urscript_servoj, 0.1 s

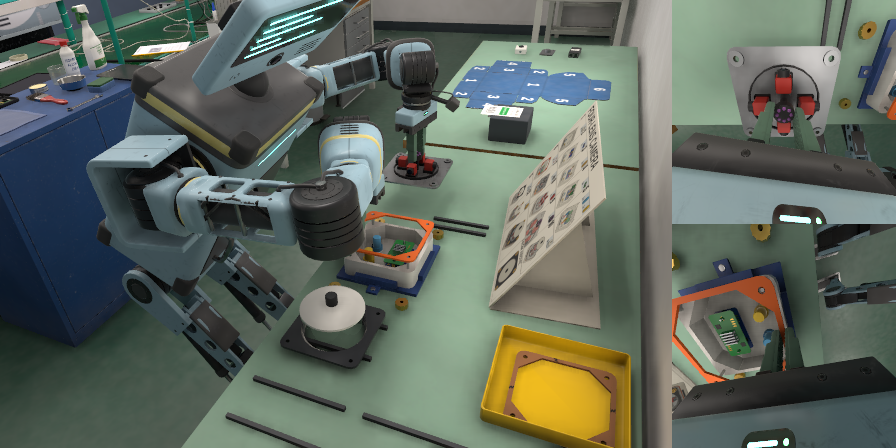R joints 128 12 -90 121 -85 88 23, 337 7 83, 0 0 -100, -100 8 0, 6. L joints 121 63 -74 129 99 -102 49, 399 273 131, 0 0 -100, -31 -95 0, 27. Torso joints 335. Base. Camera 668 -869 700, -33 77 -55, 93 35 -7
servoj([2.2274, 0.2149, -1.5783, 2.1094, -1.4775, 1.5330, 0.3992]) # right
rq_move(242) # right
servoj([2.1063, 1.0998, -1.2924, 2.2467, 1.7275, -1.7809, 0.8519]) # left
rq_move(194) # left
set_torso([0.335])
set_base([0.000, 0.000, 0.0000])

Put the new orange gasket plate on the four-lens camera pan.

servoj([2.2176, 0.2144, -1.5894, 2.1112, -1.4934, 1.5267, 0.4000]) # right
rq_move(255) # right
servoj([2.1079, 1.0990, -1.2912, 2.2460, 1.7296, -1.7827, 0.8525]) # left
rq_move(254) # left
